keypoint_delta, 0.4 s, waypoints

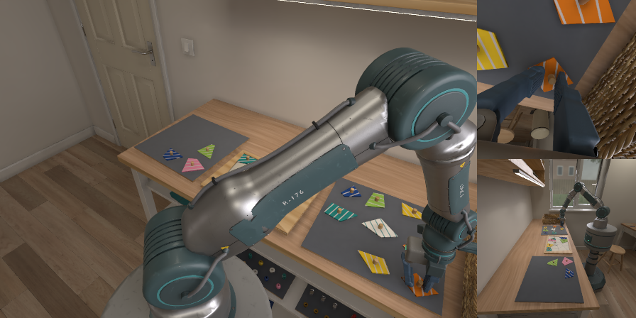R 478 715 374, 14 99 -7, 89 -16 -42, 22. Base. Camera 1580, 0 62 78, 100 1 0

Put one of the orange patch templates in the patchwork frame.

R499500499515499496488503508 B500500500
